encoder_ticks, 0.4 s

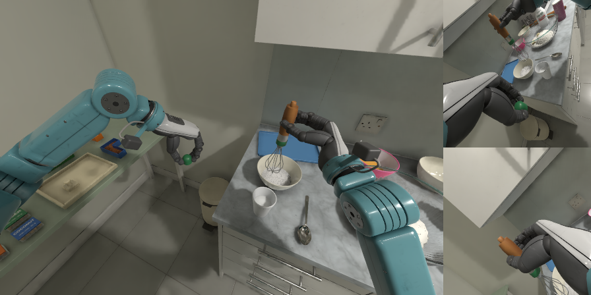R joints 21 16 -24 134 3 -53 109, 494 -67 336, 51 86 0, 86 -51 2, 22, tips 16 32 123, 21 69 126, 5 69 126. L joints 59 49 -40 121 75 -84 9, 431 172 231, 0 1 -100, -64 77 1, 17, tips 15 -28 124, 21 -60 125, 4 -60 125. Torso joints 403. Base. Head 12 41. Camera 122 17 558, 74 15 -66, 20 -98 0
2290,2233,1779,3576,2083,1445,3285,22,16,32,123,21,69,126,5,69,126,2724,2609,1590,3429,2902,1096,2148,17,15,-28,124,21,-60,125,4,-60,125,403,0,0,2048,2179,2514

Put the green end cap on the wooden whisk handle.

2287,2212,1763,3577,2059,1438,3282,8,19,59,112,21,52,120,5,60,123,2723,2610,1590,3430,2903,1097,2147,2,16,-38,122,21,-56,124,5,-55,122,403,0,0,2048,2179,2514
